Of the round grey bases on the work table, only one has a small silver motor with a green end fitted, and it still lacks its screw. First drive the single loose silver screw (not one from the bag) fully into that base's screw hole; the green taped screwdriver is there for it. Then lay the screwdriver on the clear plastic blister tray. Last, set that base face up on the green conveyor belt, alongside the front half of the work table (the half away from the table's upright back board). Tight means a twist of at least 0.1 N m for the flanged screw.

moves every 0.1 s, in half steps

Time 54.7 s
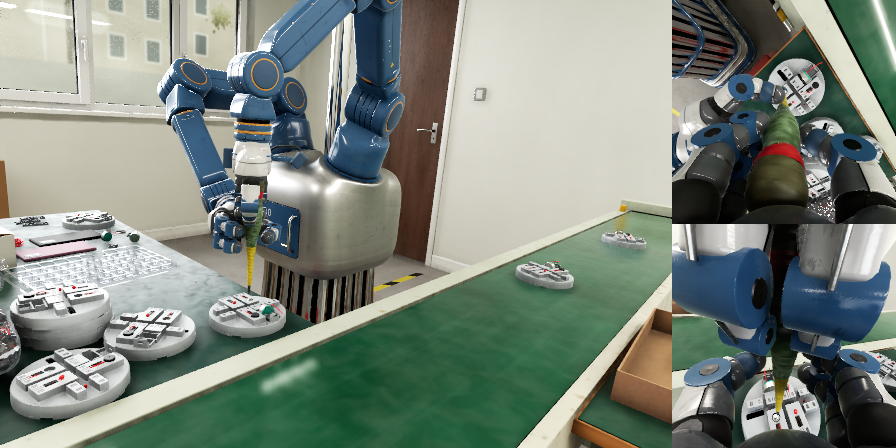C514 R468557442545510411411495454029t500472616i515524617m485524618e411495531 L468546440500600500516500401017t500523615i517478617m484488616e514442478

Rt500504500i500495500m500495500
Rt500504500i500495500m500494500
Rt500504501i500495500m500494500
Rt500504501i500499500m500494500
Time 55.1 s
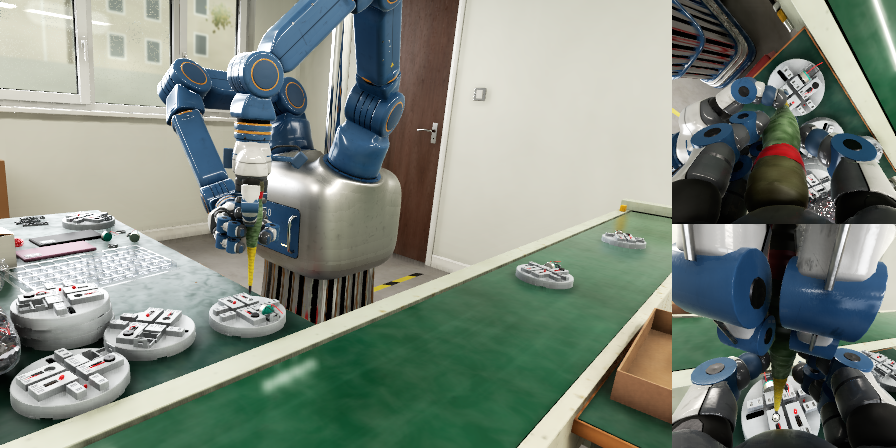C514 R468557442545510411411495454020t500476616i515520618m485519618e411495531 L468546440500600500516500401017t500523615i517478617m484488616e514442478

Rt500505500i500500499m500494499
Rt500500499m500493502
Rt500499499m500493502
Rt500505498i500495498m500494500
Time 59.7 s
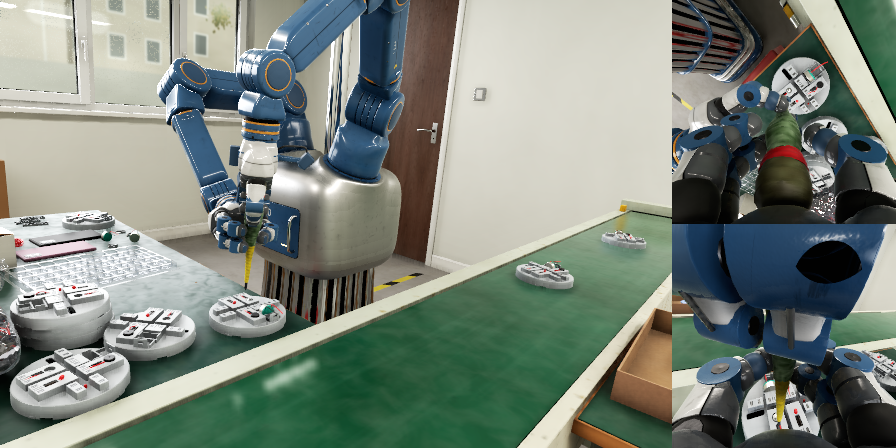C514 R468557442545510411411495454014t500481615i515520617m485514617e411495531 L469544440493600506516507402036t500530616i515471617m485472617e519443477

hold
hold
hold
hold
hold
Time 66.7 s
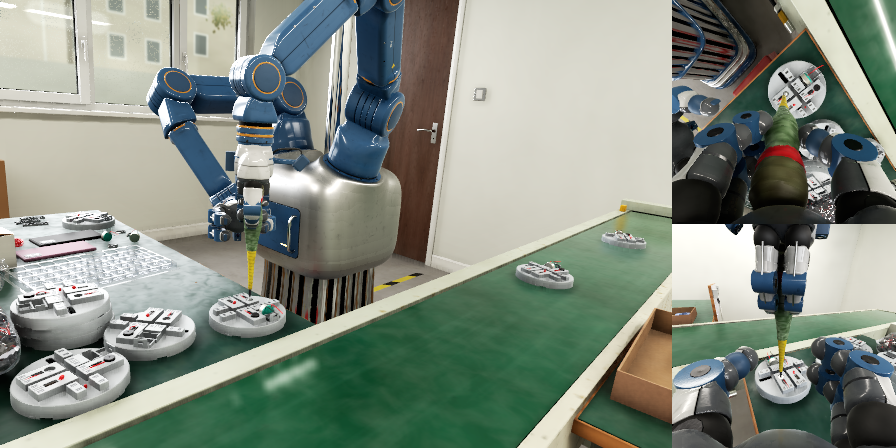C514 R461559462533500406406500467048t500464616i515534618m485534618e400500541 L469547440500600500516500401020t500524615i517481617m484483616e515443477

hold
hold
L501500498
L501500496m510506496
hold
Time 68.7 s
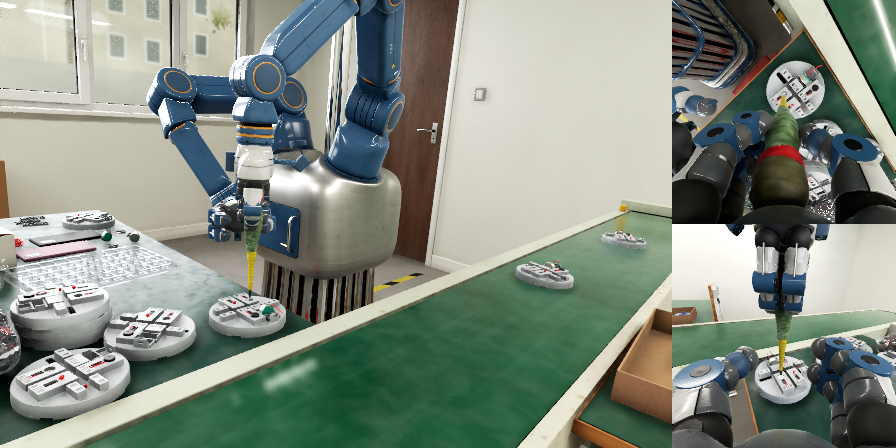C514 R461559462533500406406500467048t500464616i515534618m485534618e400500541 L469547439500600500516500401020t500524615i517481617m484483616e515443477

L500502500m511505496
L500502500
hold
L501500502
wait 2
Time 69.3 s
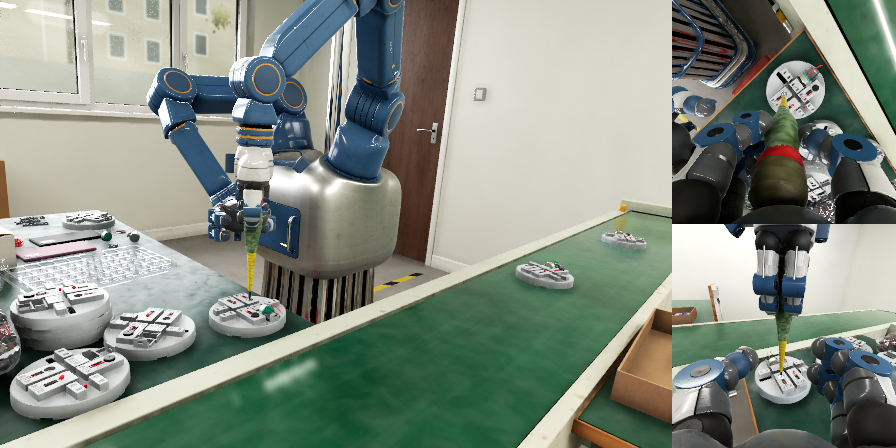C514 R461559462533500406406500467048t500464616i515534618m485534618e400500541 L469547439500600500516500401020t500524615i517481617m485482616e515443477

hold
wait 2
L500500500500522500500
L500504500500560500500
L502506499500586500500i488511493m511506496
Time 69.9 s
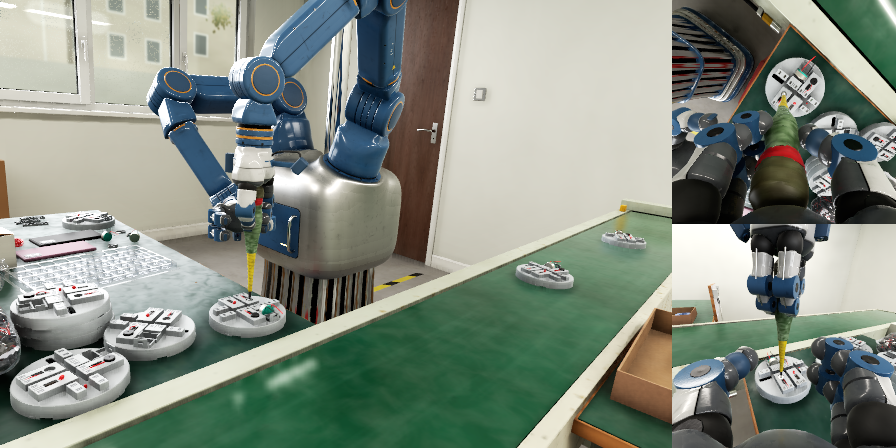C514 R461559462533500406406500467048t500464616i515534618m485534618e400500541 L469548439500600500495500400019t500524615i517481617m485482616e516444476

L502508501500594500500t501490495i488512493m511507496
L502508501500594500500t501488494i488513492m511508495
L502508501500596500500m511509495
L502508499500596500500t501488494
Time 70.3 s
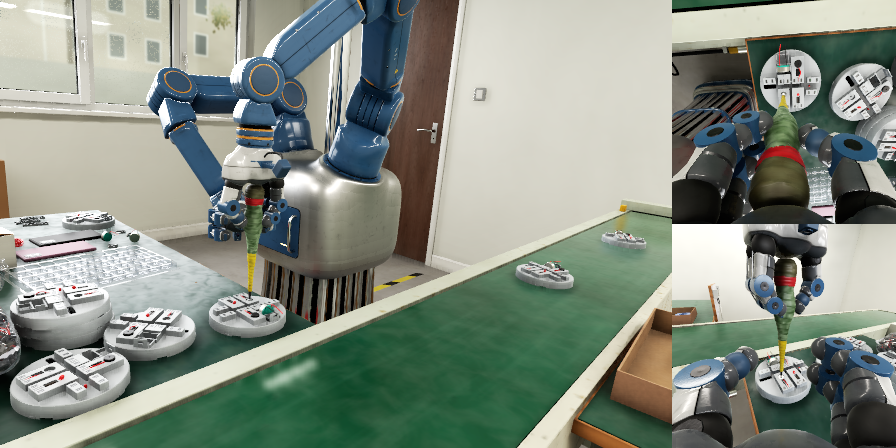C514 R461559463533500406406500467048t500464616i515534618m485534618e400500541 L469548439500600500424500435019t500523615i517481616m484483616e520447474

L502506499500596500500t501488494
L500508500500596500500
L500508500500596500500
L502508499500594500500
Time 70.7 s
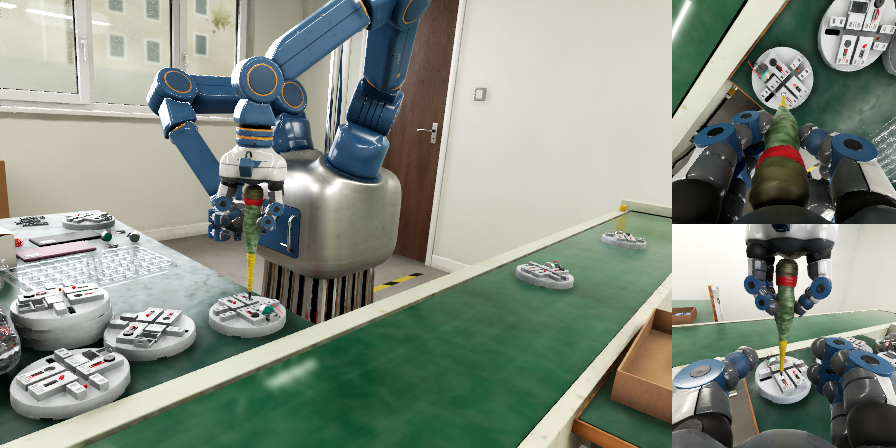C514 R461559463533500406406500467048t500464616i515534618m485534618e400500541 L469548439500600500400500501019t500523615i517481617m484483616e524449471

L502508499500596500500i487513491
L502508501500596500500
L501508502500596500500
L500508500500596500500
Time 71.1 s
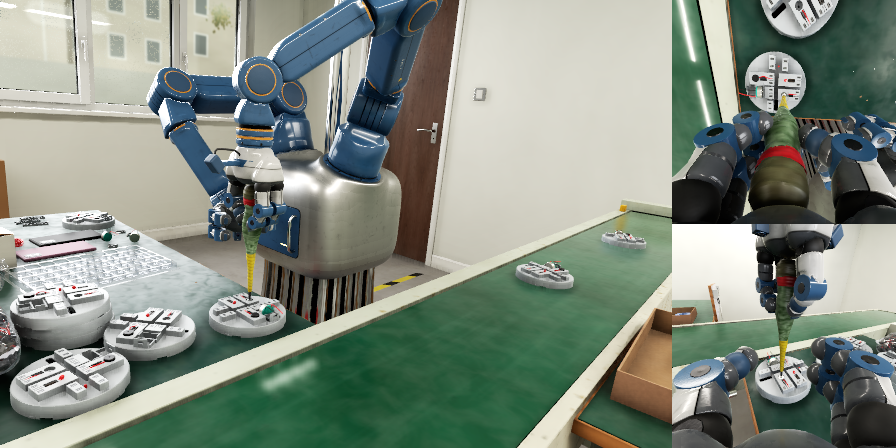C514 R461559463533500406406500467048t500464616i515534618m485534618e400500541 L469548439500600500426500567019t500523615i517481616m484483616e527453469

L502508499500596500500
L502508499500596500500
L502508499500596500500
L500508500502596499500t501488494i486514491m513509494
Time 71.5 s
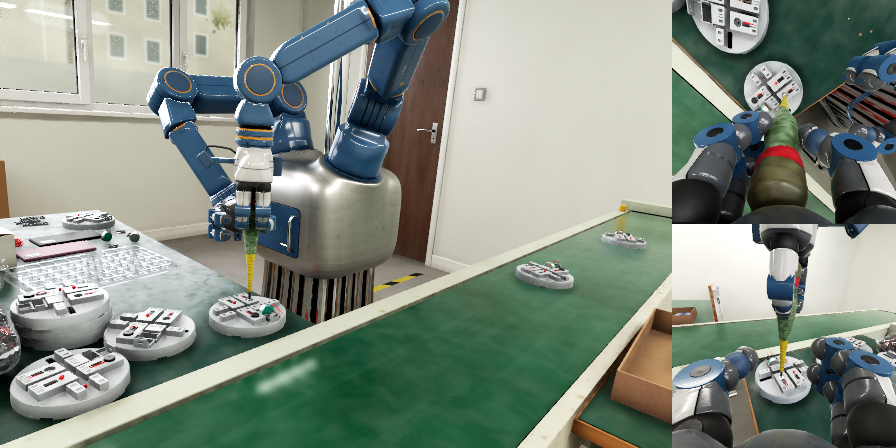C514 R461559463533500406406500467048t500464616i515534618m485534618e400500541 L469548439500600499489501599019t500523615i516481616m484483616e530456467

L501508502502596499500
L502510501501596502500
L502510501501596502500
L502508501502596499500
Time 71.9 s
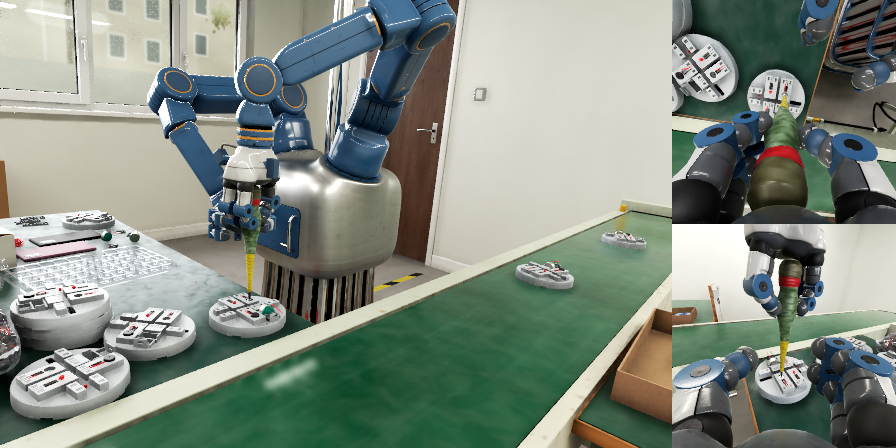C514 R461559463533500406406500467048t500464616i515534618m485534618e400500541 L469548439500600500558501582019t500523615i516481616m484483616e533460466

L500508500502596499500
L500508500500582500500
L502508501500544500500
hold
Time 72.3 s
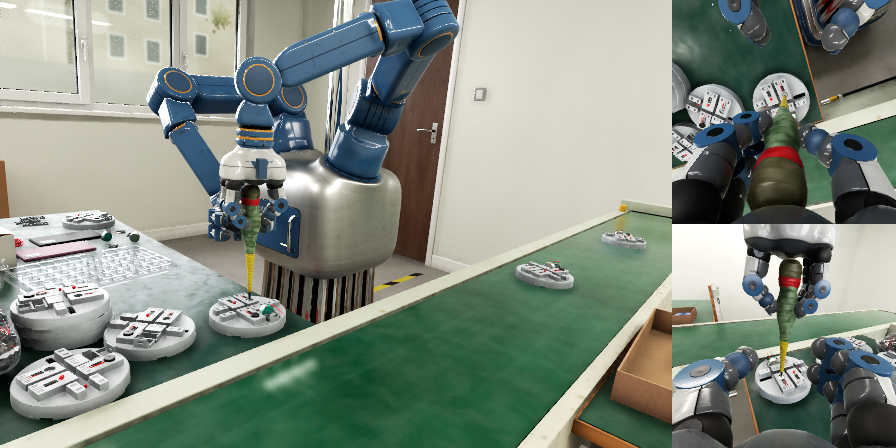C514 R461559463533500406406500467048t500464616i515534618m485534618e400500541 L469548439500600500588501547019t500523615i516481616m484483616e535463464

hold
hold
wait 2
L500494500
L502490501502494499500
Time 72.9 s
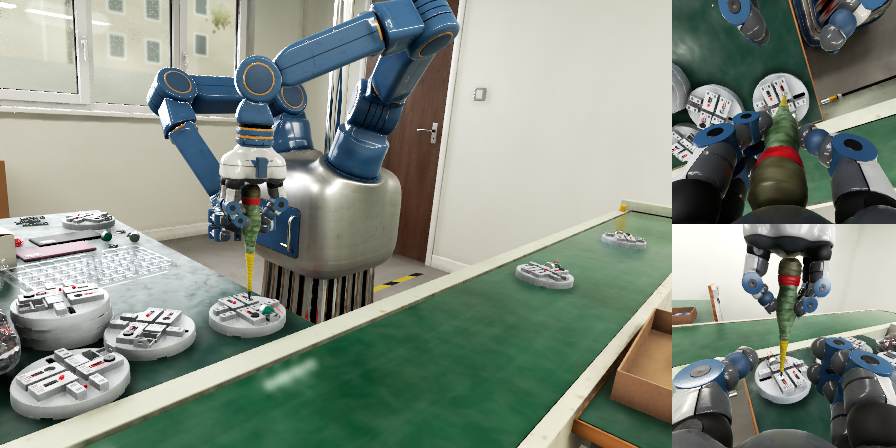C514 R461559462533500406406500467048t500464616i515534618m485534618e400500541 L469547439500600500588500548019t500523615i516481617m484483616e535462465

L501492502502456499500t501490495i486512492m513508495
L501496502500414500500t501493497i489510495m511505497
L500498500500396500500t501492496i488510494m511506496
L500498500500394500500t501490495i488512493m511507495
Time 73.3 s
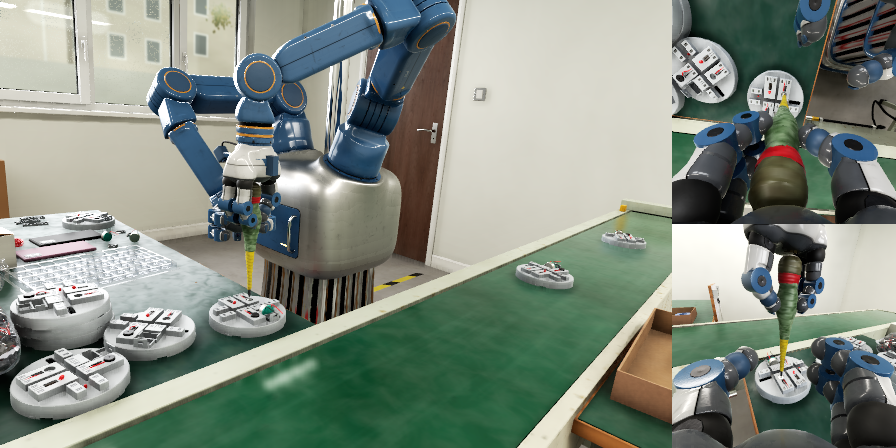C514 R461559462533500406406500467048t500464616i515534618m485534618e400500541 L469547439500600501543500590019t500524615i517481617m485482616e533459466

L502498499500394500500t501488494i488513492m511509494
L501498502500394500500t501487493
L501498502500394500500
L501500502500394500500
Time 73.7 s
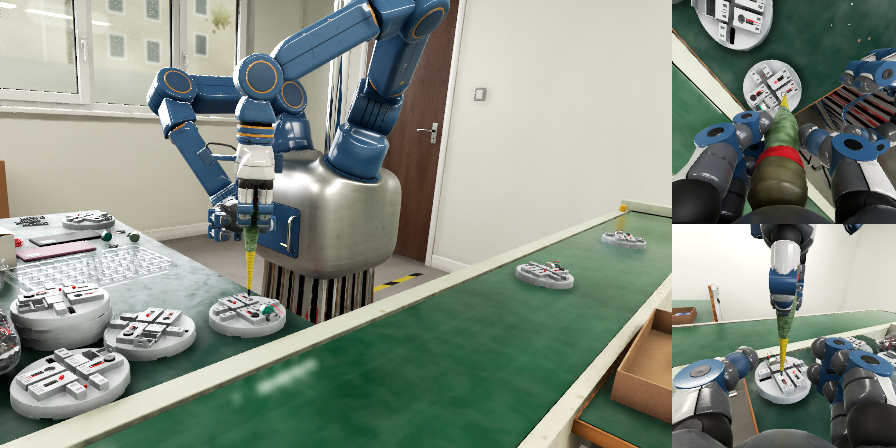C514 R461559462533500406406500467048t500464616i515534618m485534618e400500541 L469547439500600500464499593019t500523615i517481617m485483616e530455468

L500498500500394500500
L501498502500394500500
L501498502500394500500
L500498500500394500500t501488494i487513491
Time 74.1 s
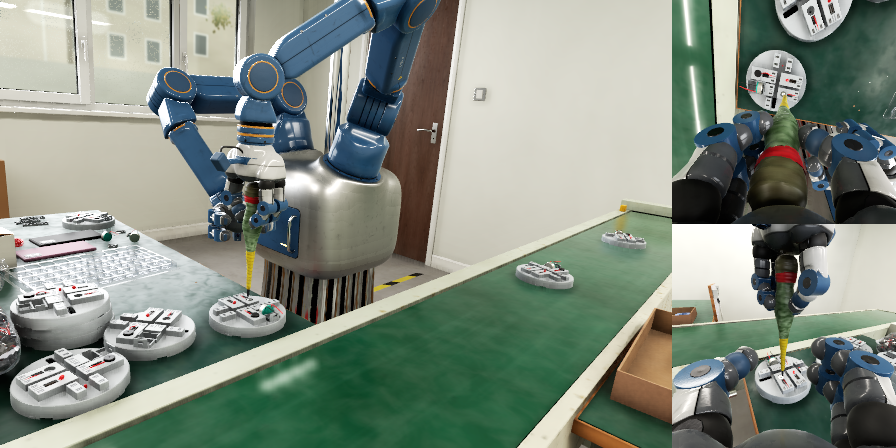C514 R461559462533500406406500467048t500464616i515534618m485534618e400500541 L469547439499600500408499538019t500523615i517481617m485483616e527451470

L500500500500394500500
L502500501500394500500
L502498501500394500500
L500498500500394500500
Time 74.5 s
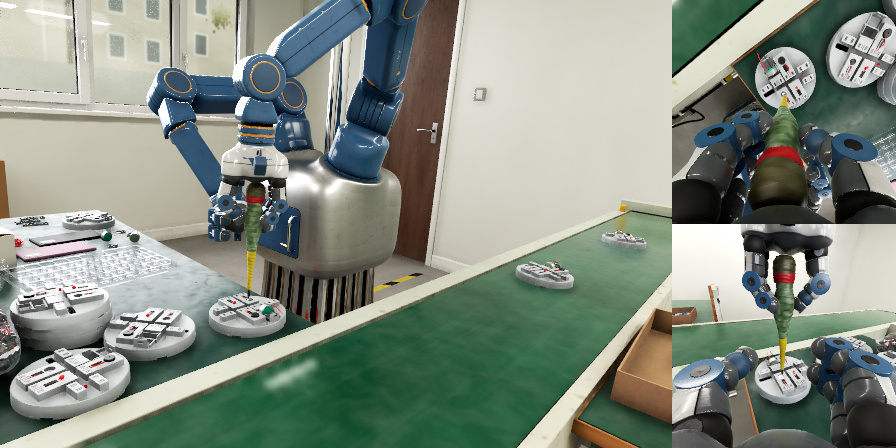C514 R461559462533500406406500467048t500464616i515534618m485534618e400500541 L469547439499600500409499459019t500523615i517481617m485483616e523448473

L500498500500394500500
L500498500499394498500
L501498502499394498500
L501498502500394500500
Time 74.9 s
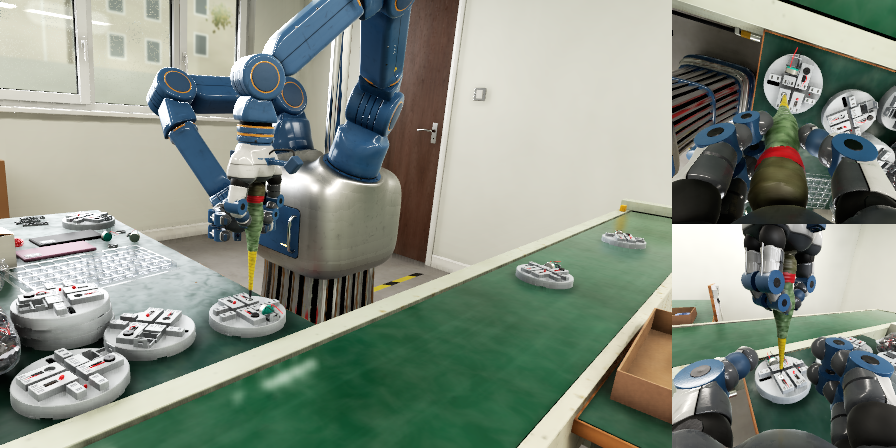C514 R461559462533500406406500467048t500464616i515534618m485534618e400500541 L469547439500600500466500406019t500523615i517481617m485483616e519445475

L501500502500394500500
L500500500500394500500t501488494i486513491m512509494
L500498500500394500500
L500498500500394500500
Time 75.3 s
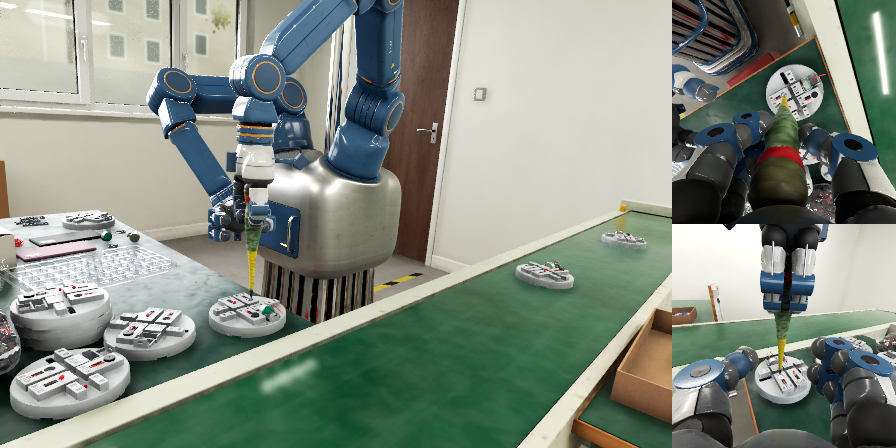C514 R461559462533500406406500467048t500464616i515534618m485534618e400500541 L469547439500600500545500411019t500523615i516481617m485483616e515443477

L500498500500394500500e487494506
L501498502500394500500e496498501
L501500502500394500500e500500500
L501500502500394500500e500502500
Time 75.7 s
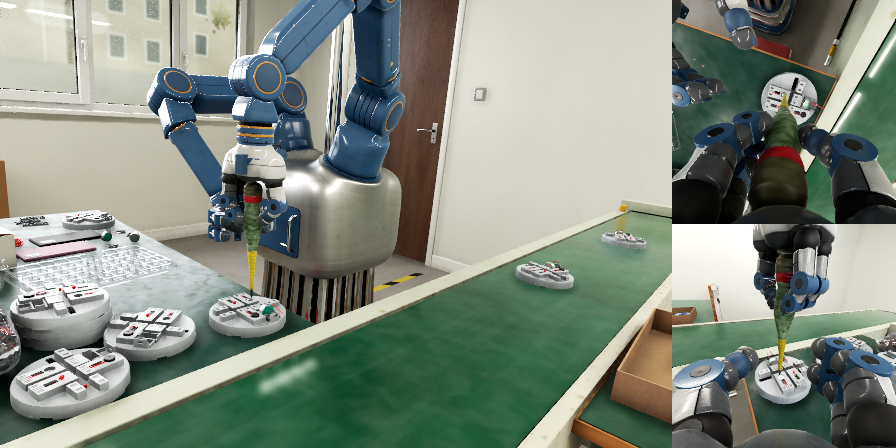C514 R461559462533500406406500467048t500464616i515534618m485534618e400500541 L469547439500600500596500471019t500523615i516481617m485483616e513442478

L500498500500394500500
L500498500500396500500
L500498500500412500500
L501500502500428500500
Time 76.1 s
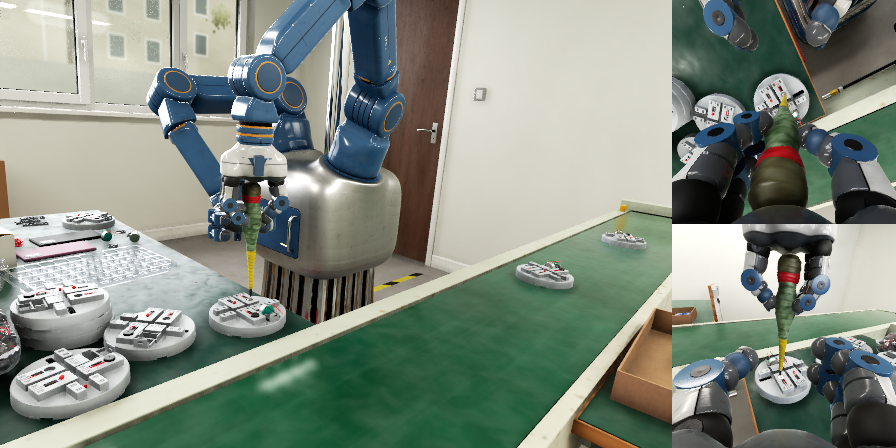C514 R461559462533500406406500467048t500464616i515534618m485534618e400500541 L469547439500600500591500541019t500523615i516481617m485483616e510441480

L501500502500436500500e473492514
L501498502500456500500e466490519
L500498500500482500500
L500498500500496500500t501490496i486511493m512508495
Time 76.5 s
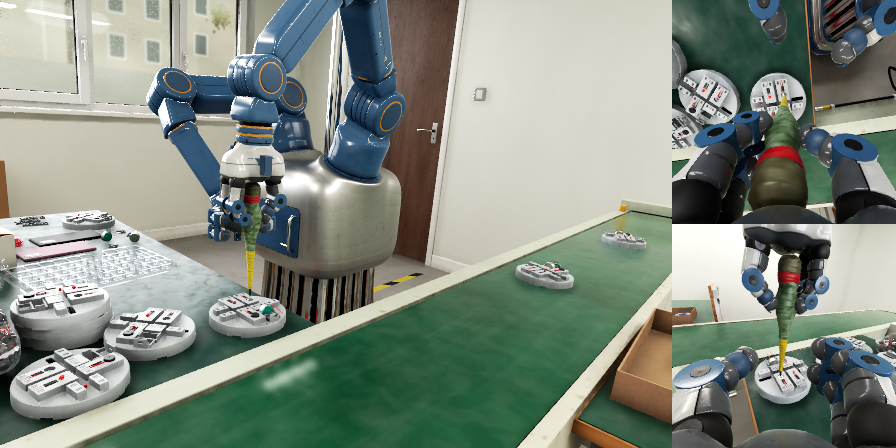C514 R461559462533500406406500467048t500464616i515534618m485534618e400500541 L469547439500600501577500564019t500523615i516481617m485483616e505439483

L502500499t501493497i488509494m510505496
Lt501492497
Lt501492496
Lt501492496
hold
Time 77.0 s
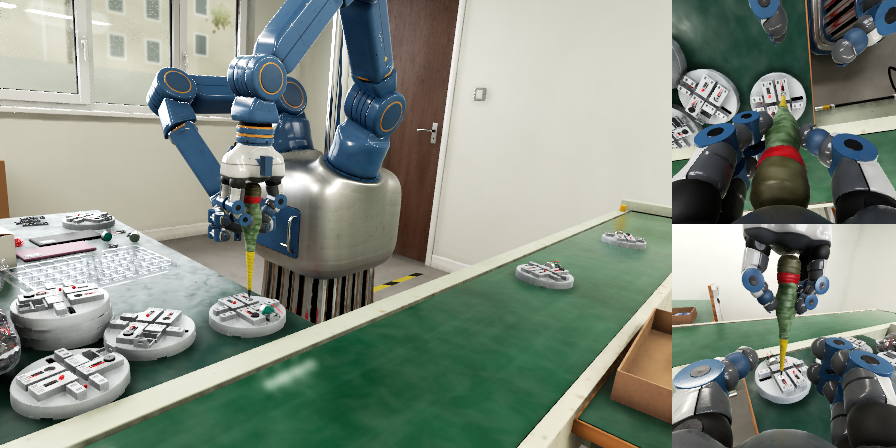C514 R461559462533500406406500467048t500464616i515534618m485534618e400500541 L469547439500600501577500564019t500524615i517481617m485482616e505440482

hold
L502500499
L502502499
hold
hold
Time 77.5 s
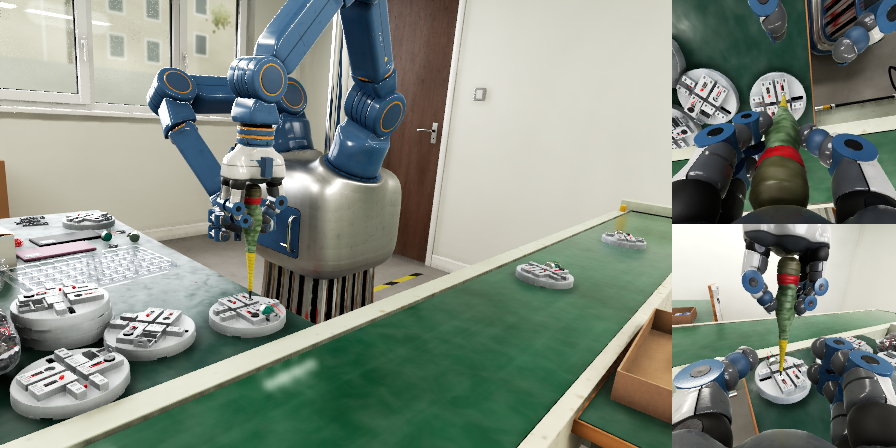C514 R461559462533500406406500467048t500464616i515534618m485534618e400500541 L469547439500600501577500564019t500524615i517481617m485482616e505440482

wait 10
L500498500
L498496501
hold
hold
hold
hold
hold
hold
L501500502
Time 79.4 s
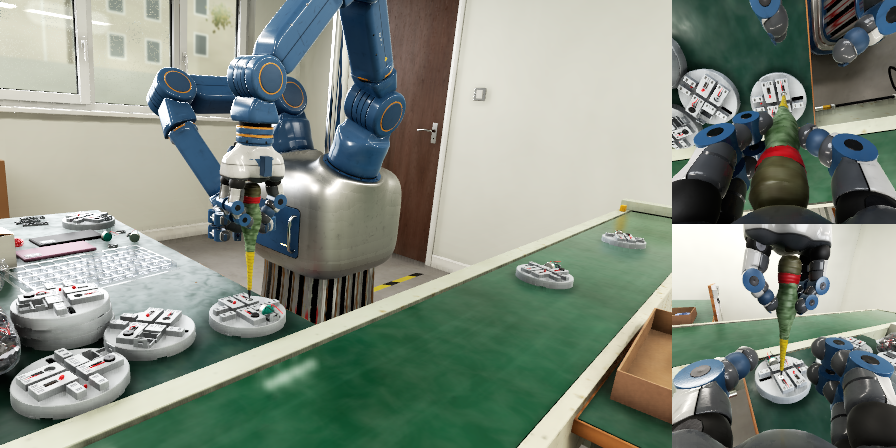C514 R461559462533500406406500467048t500464616i515534618m485534618e400500541 L469547439500600501577500564019t500524615i517481617m485482616e505440482

L502502501
L502502499
L500504500
hold
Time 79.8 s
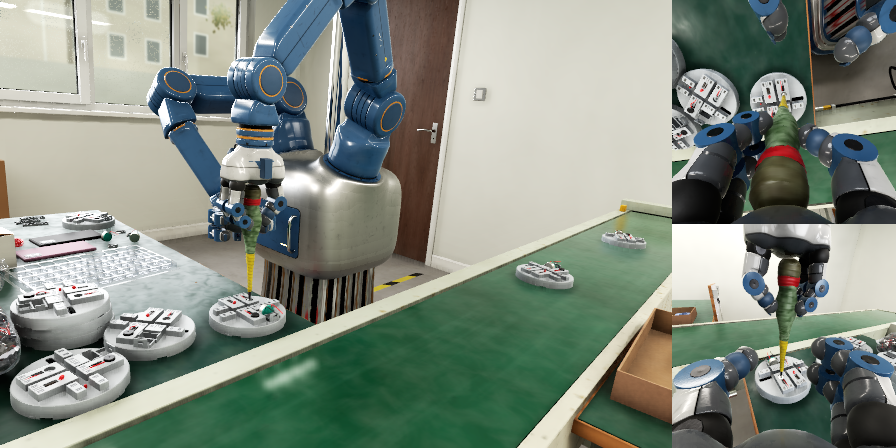C514 R461559462533500406406500467048t500464616i515534618m485534618e400500541 L469548439500600501577500564019t500524615i517481617m485482616e505440482

L501502502
hold
hold
Lt501491496i487511494m509507497
Lt501489495i487512493m509508496
Lt501487494i487513492m509509495
Lt501487494i487513491m510509495
Lt501488494
Lt501488494
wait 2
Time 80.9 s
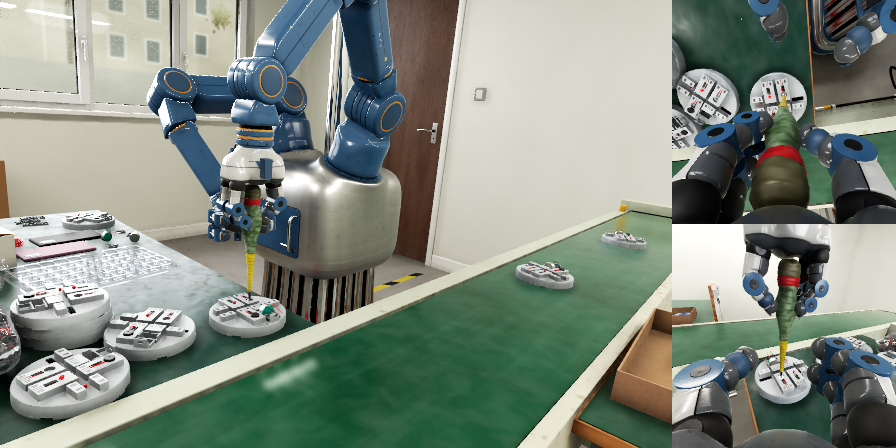C514 R461559462533500406406500467048t500464616i515534618m485534618e400500541 L469548439500600500577500564019t500523615i516481616m484483616e505440482

L500502500500522500500
L500502500500560500500
L502504501500588500500
L502504501500598500500
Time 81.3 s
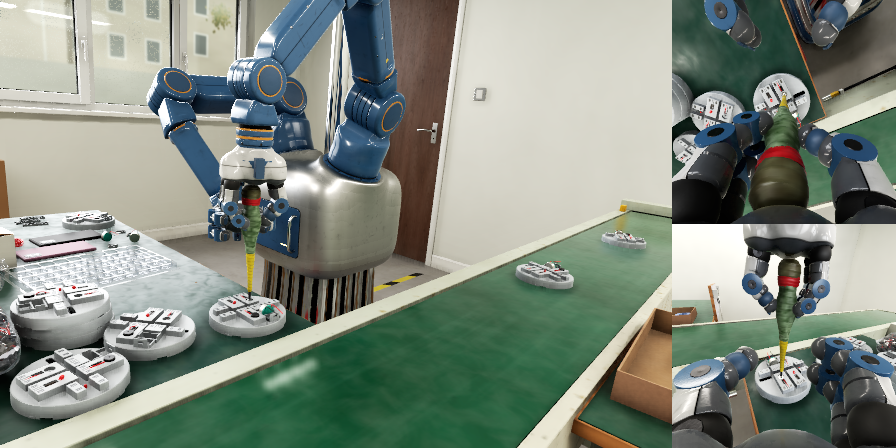C514 R461559462533500406406500467048t500464616i515534618m485534618e400500541 L469548439500600500595500530019t500523615i516481616m484483616e507441481

L501504502502598499500t501488494i486513491
L500504500502598499500
L502504499501600502500
L502504501501600502500
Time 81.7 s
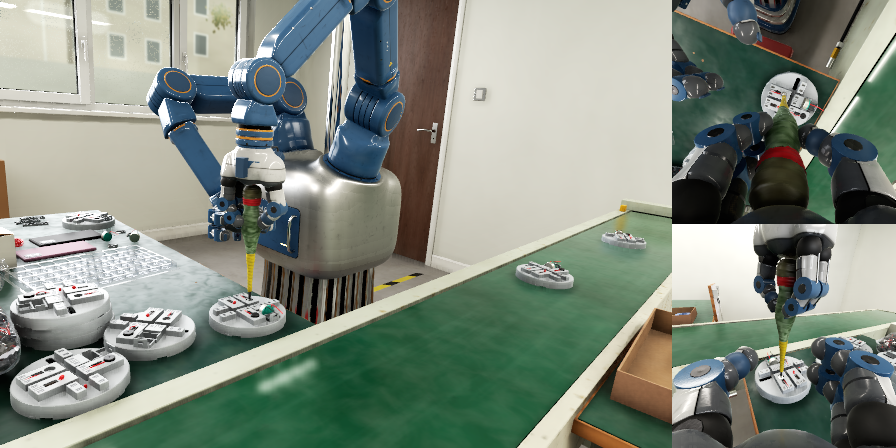C514 R461559462533500406406500467048t500464616i515534618m485534618e400500541 L469548439500600500591500458019t500523615i516481617m484483616e512442478

L501504502500598500500
L500506500500598500500t501488494m512508495
L502506499500598500500
L502506501500598500500
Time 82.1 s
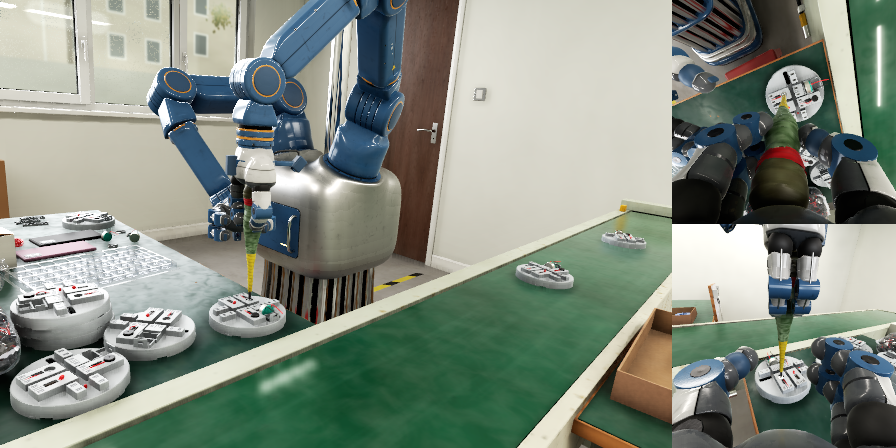C514 R461559462533500406406500467048t500464616i515534618m485534618e400500541 L469548439500600500539500408019t500523615i516481616m484483616e517445475

L502506501500600500500
L502506499500600500500
L500506500500598500500
L500506500502598499500
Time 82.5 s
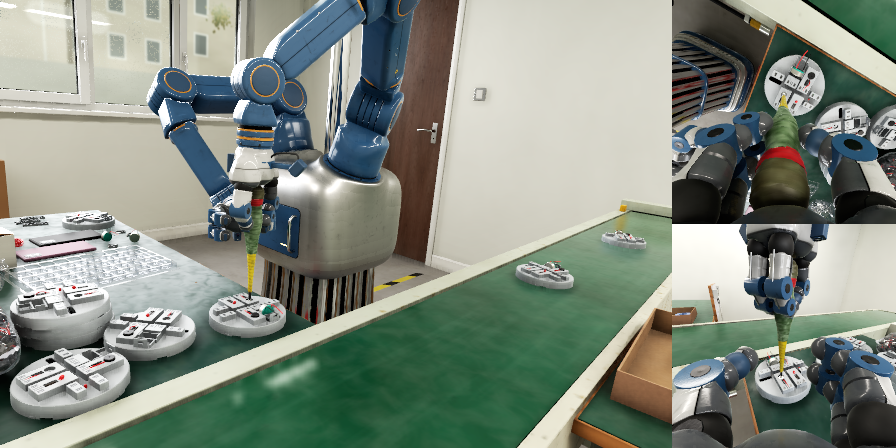C514 R461559462533500406406500467048t500464616i515534618m485534618e400500541 L469548439500600500467500406019t500523615i516481616m484483616e521447473

L502506501502598499500
L502506499501598502500
L502508499501600502500
L500508500500600500500t501488494i486513491m513508494
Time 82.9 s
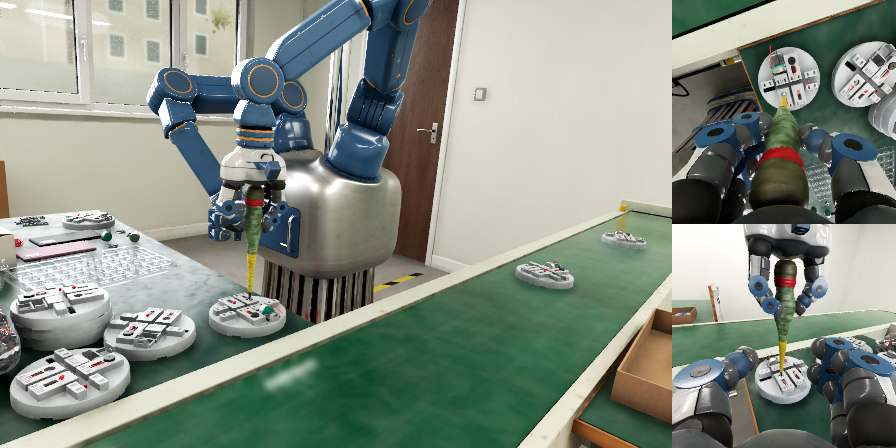C514 R461559463533500406406500467048t500464616i515534618m485534618e400500541 L469548439500600501412500452019t500523615i516481616m484483616e524450471

L501508502500598500500
L502508499501598502500
L502508499501600502500
L500508500500598500500
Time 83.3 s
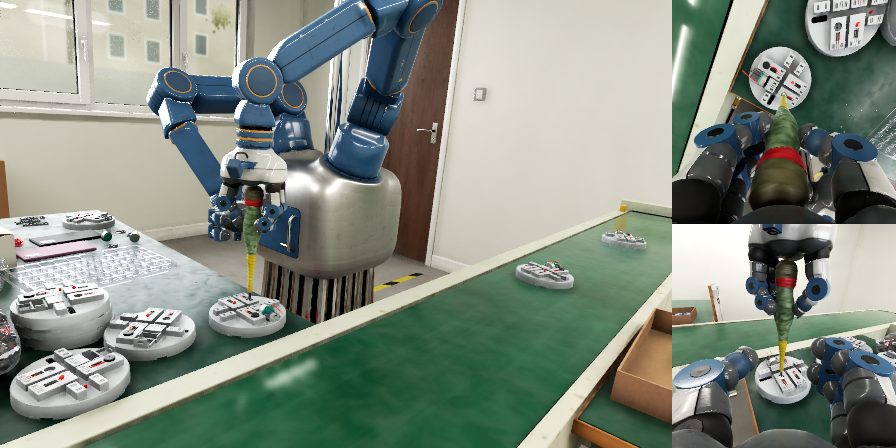C514 R461559463533500406406500467048t500464616i515534618m485534618e400500541 L469548439500600501403500524019t500523615i516481616m484483616e528454469

L501508502500598500500
L502508499501598502500
L502508499502600501500
L502508501502600499500
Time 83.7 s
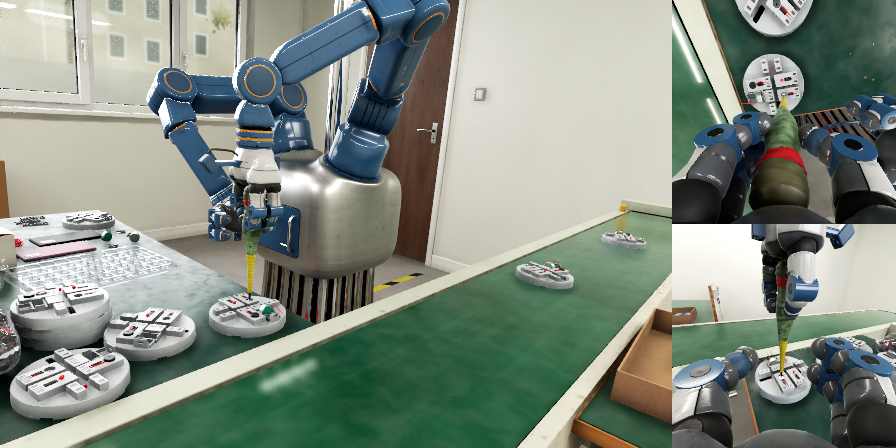C514 R461559463533500406406500467048t500464616i515534618m485534618e400500541 L469548439500600501444499583019t500523615i516481616m484483616e531457467

L500508500500598500500
L500508500501598502500
L502508501501598502500
L502510501500598500500
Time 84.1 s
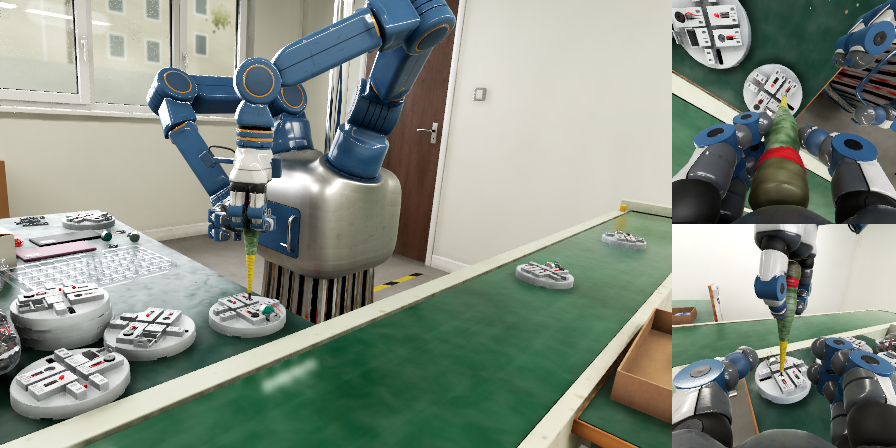C514 R461559463533500406406500467048t500464616i515534618m485534618e400500541 L469548439500600500505500600019t500523615i516481616m484483616e533461465

L501510502502598499500
L502508499502600499500
L502508499501600502500
L502508501501584502500
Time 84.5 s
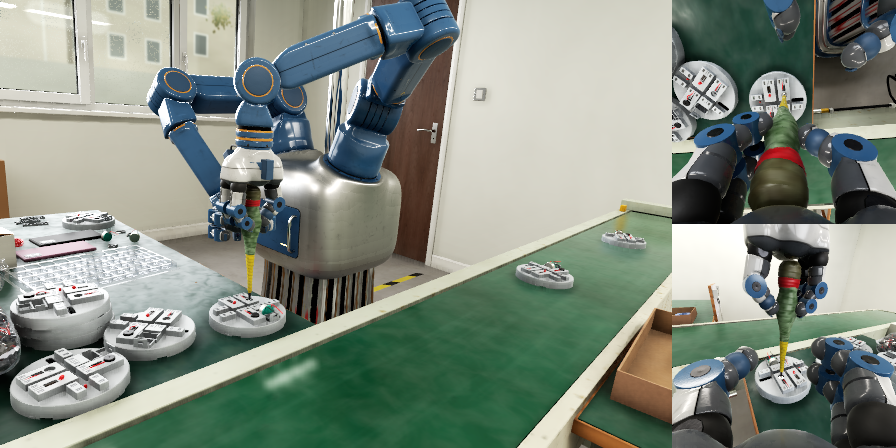C514 R461559462533500406406500467048t500464616i515534618m485534618e400500541 L469548439500600500577500563019t500523615i516481616m484483615e536464464

L502508501502544499500
L502508499502514499500
hold
hold
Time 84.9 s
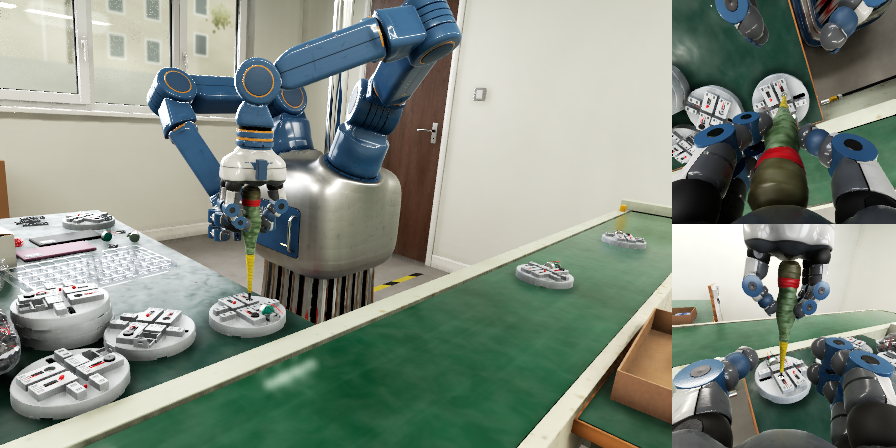C514 R461559462533500406406500467048t500464616i515534618m485534618e400500541 L469548439500600500588500547019t500523615i516481616m484483615e537465463

hold
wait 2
L500494500500500500500
L501488502499492498500
L501490502499456498500t501490495i487512492m513507495
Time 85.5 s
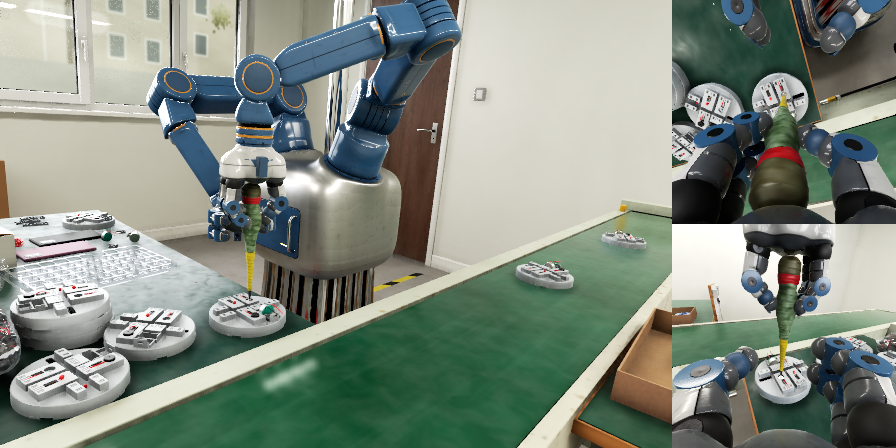C514 R461559462533500406406500467048t500464616i515534618m485534618e400500541 L469547439501600500585499553019t500523615i516481616m484483616e536465464

L502496501500416500500t501493497i489510495m510505497
L500498500500398500500t501492496i489510494
L500500500500396500500t501490495i488512493m510507496
L500498500500394500500t501488494i488513491m510508495
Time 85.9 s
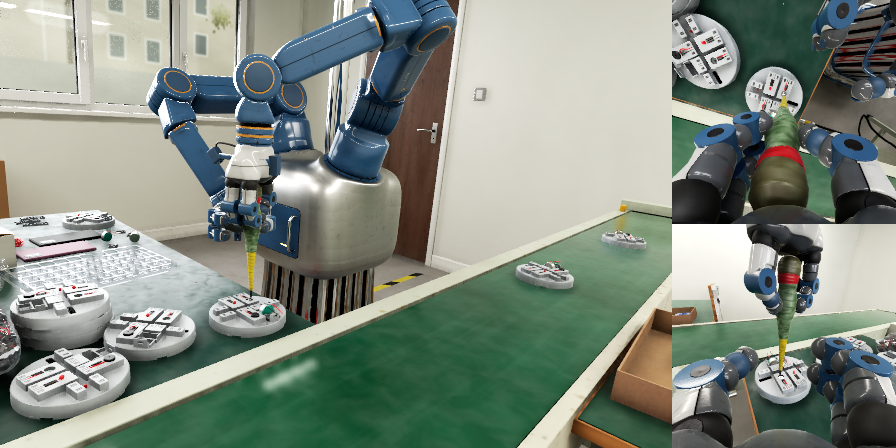C514 R461559462533500406406500467048t500464616i515534618m485534618e400500541 L469547439500600501525499597019t500523615i516481617m484482616e534460465

L501498502500394500500t501488494i488514491m510509495
L502498499498394501500t501488494
L500498500498394501500t501488494
L501498502500394500500
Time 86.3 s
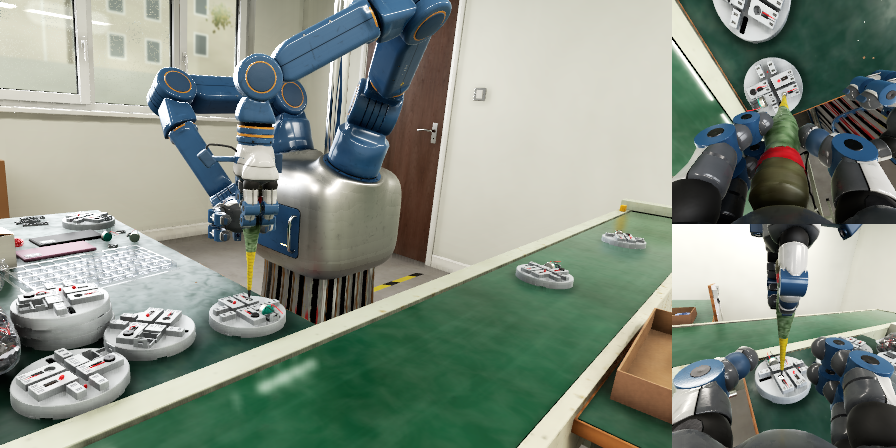C514 R461559462533500406406500467048t500464616i515534618m485534618e400500541 L469547439500600500447500585019t500523615i516481616m484483616e531456468

L501498502500394500500
L500498500500394500500
L502500499500394500500
L502500499500394500500
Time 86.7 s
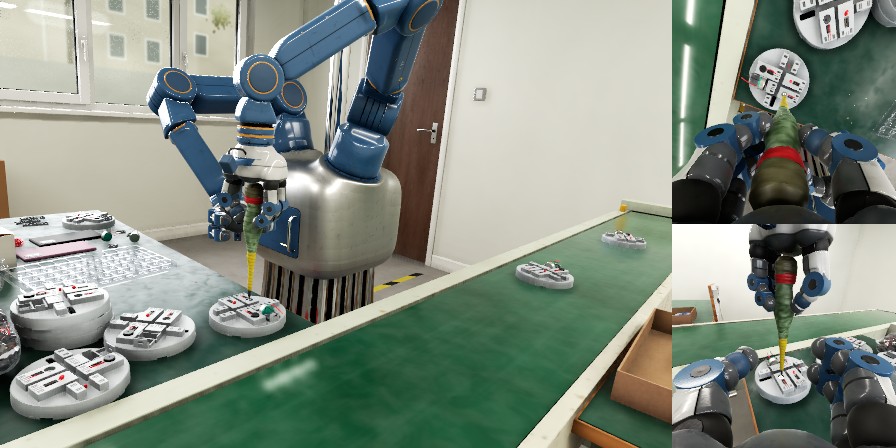C514 R461559462533500406406500467048t500464616i515534618m485534618e400500541 L469547439500600500402500520019t500523615i516481616m484483616e528452470

L501498502500396500500
L501498502500396500500t501488494i487513491m511508495
L501498502500394500500
L500498500500394500500
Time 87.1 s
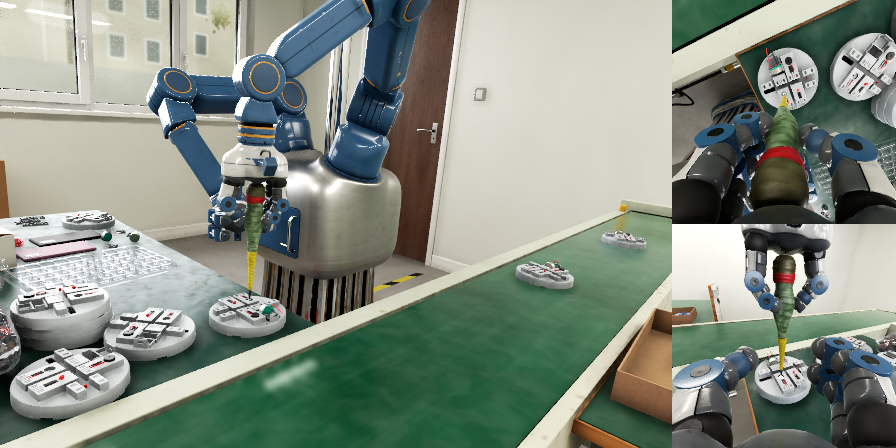C514 R461559462533500406406500467048t500464616i515534618m485534618e400500541 L469547439500600500418500443019t500523615i516481616m484483616e524448472

L500498500500394500500
L500500500499394498500
L501500502499394498500
L500498500500394500500
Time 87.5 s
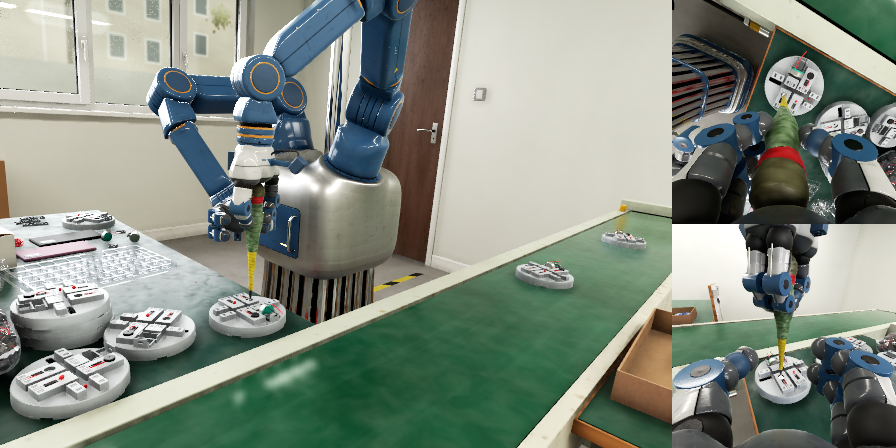C514 R461559462533500406406500467048t500464616i515534618m485534618e400500541 L469547439500600500484500401019t500523615i516481616m484483616e520446474

L500498500500394500500
L500498500500396500500t501488494i486513491m512508494
L501498502500396500500
L501498502500394500500
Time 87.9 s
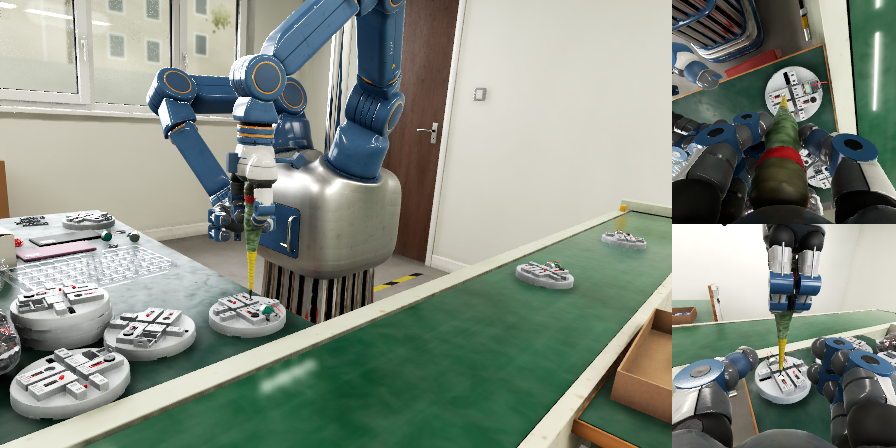C514 R461559462533500406406500467048t500464616i515534618m485534618e400500541 L469547439500600500560500420019t500523615i516481616m484483616e516443477

L501500502500394500500
L500500500500394500500e491496505
L500498500500394500500
L502498499500394500500
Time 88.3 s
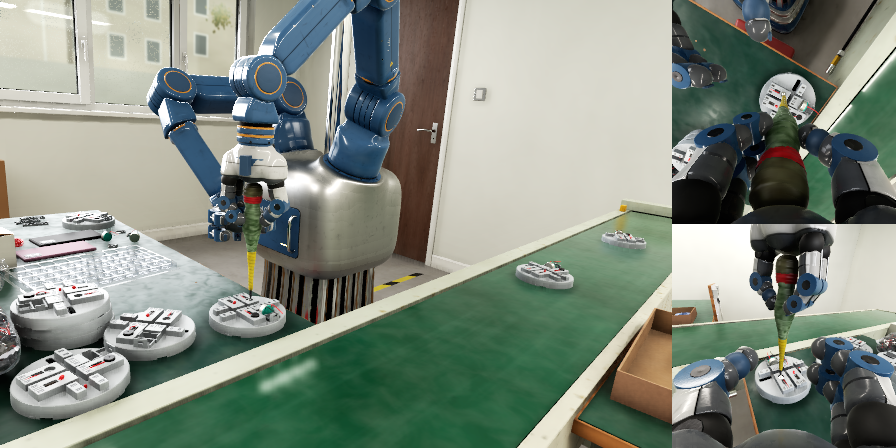C514 R461559462533500406406500467048t500464616i515534618m485534618e400500541 L469547439500600500599500489019t500523615i516481616m484483616e513442478

L501498502500396500500
L499498502500398500500
L501500502500402500500
L502500499500438500500
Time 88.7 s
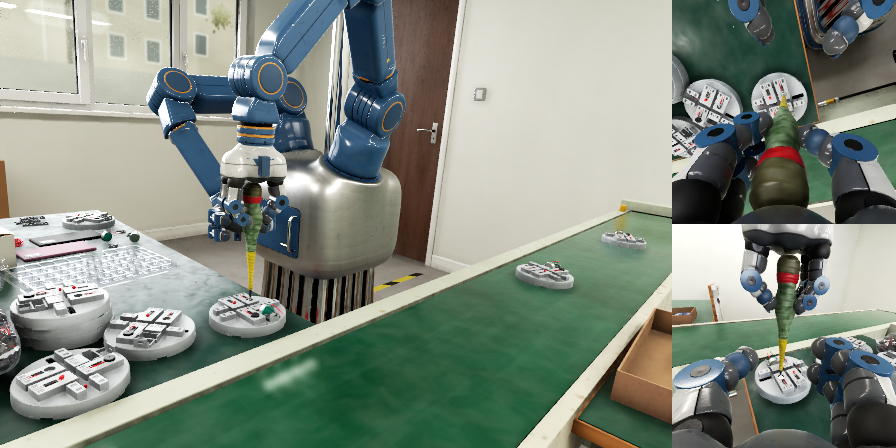C514 R461559462533500406406500467048t500464616i515534618m485534618e400500541 L469547439500600500581500558019t500523615i516481616m484483616e508440481

L500498500500478500500
Lt501489495i487512492m513507495
Lt501492496i489509494m510505497
Lt501492496
Lt501492496
Lt501492497
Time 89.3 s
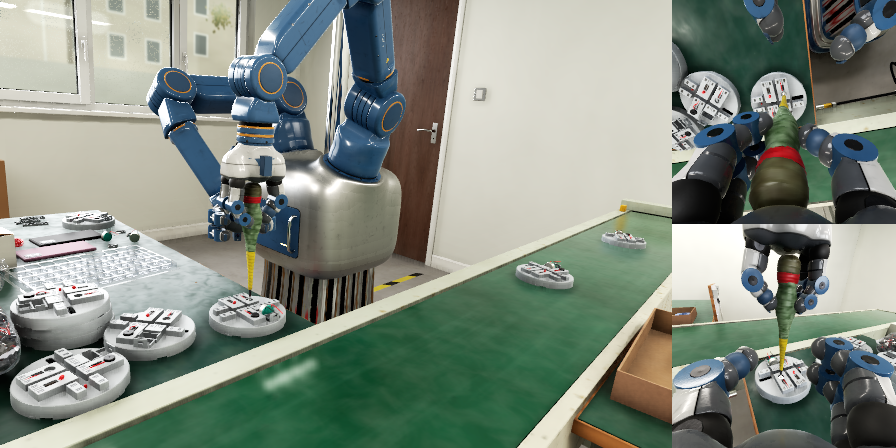C514 R461559462533500406406500467048t500464616i515534618m485534618e400500541 L469547439500600500579500561019t500524615i516481616m484483616e507440481

hold
hold
L501502502
Le490500503
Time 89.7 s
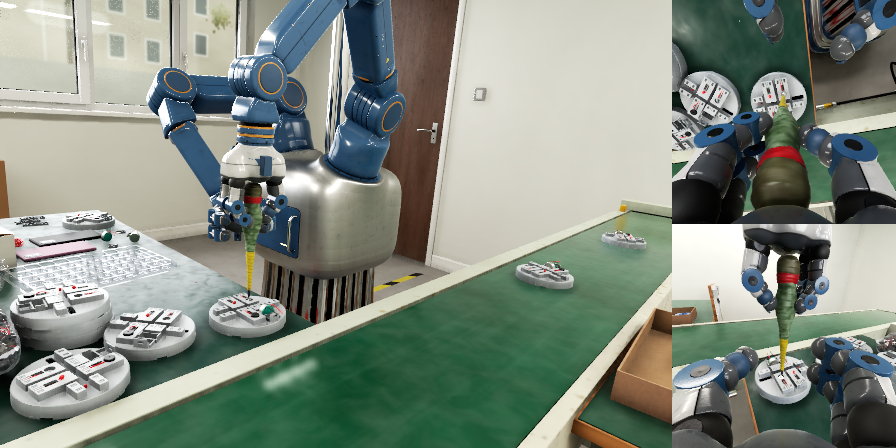C514 R461559462533500406406500467048t500464616i515534618m485534618e400500541 L469547439500600500579500561020t500524615i516481616m484483616e507440481

L500504500
L500504500
L500504500
hold
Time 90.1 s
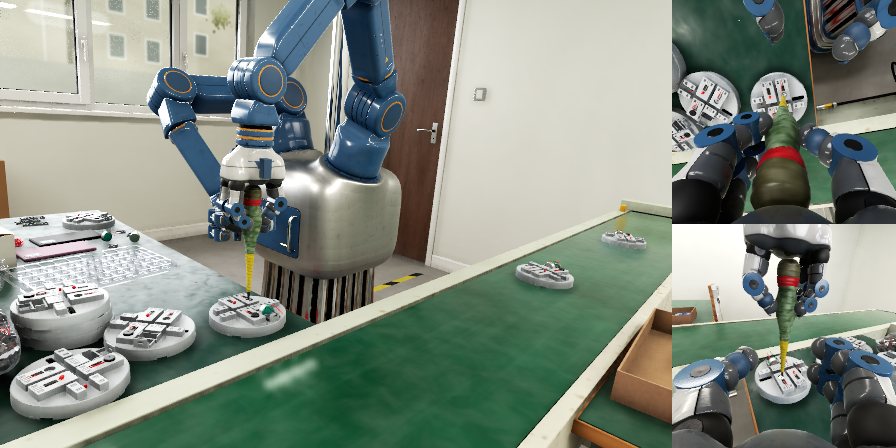C514 R461559462533500406406500467048t500464616i515534618m485534618e400500541 L469548439500600500579500561019t500524615i516481616m484483616e506440481

L501504502t501491496i488510494
Lt501489495i488511493m510507496
Lt501488494i488513492m510508495
Lt501487493
Lt501487494
Lt501488494
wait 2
L502502501
L502500501
hold
L502498501t501489495i487512493m511507496
